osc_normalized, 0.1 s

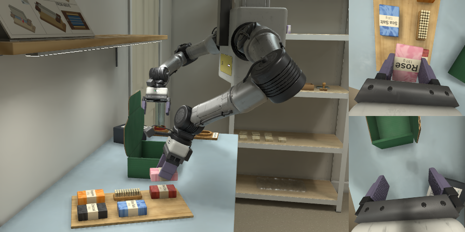R 349 -210 174, 11 49 -87, 98 -21 0, 94. L 344 380 108, 43 2 -90, 5 -100 0, 55. Base. Camera 418 1539 524, -9 -97 -21, -100 8 2

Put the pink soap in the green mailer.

[0.000, 0.000, 0.000, 0.000, 0.000, 0.000, -1.00, 0.044, -0.134, 0.047, 0.000, -0.001, -0.027, 0.05, 0.000, 0.000, 0.000]
